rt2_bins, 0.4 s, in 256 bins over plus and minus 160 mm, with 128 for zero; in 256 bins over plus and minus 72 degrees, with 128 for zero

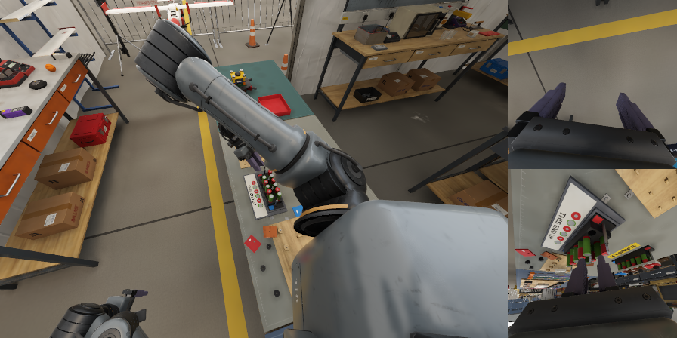R 179 -499 123, -57 30 -76, -41 -91 -5, 22. L 534 30 21, 0 0 -100, 0 100 0, 94. Base. Head -85 55. Camera 166 -72 716, 5 -57 -82, -100 -8 0

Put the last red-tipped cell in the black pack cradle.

0 120 102 151 131 101 135 182 128 128 128 128 128 128 0 128 128 128 128 128
